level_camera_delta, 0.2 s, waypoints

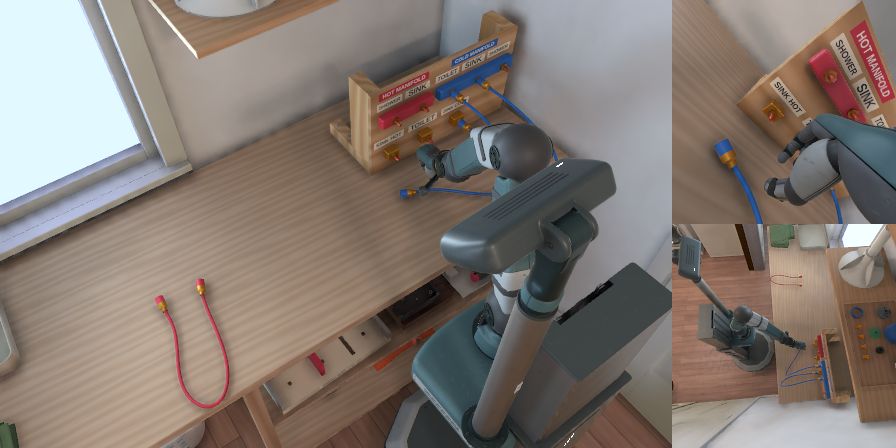R 184 1189 1078, 9 97 24, -39 -19 90, 14, tips 15 27 124, 15 67 125, 6 43 74. Base. Camera 1273, -4 79 61, 100 5 0

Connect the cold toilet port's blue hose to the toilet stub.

R496507496498519521499t500499500i500500500m500500501 B500500500
